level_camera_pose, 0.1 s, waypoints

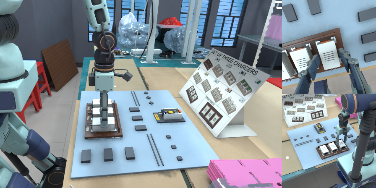R -105 417 694, 0 100 0, 19 0 -98, 58. Base. Camera 489, 3 41 91, 100 -8 0
R474604424500600500519500402058 B500500500

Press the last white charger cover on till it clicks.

R474602424500600500519500402059
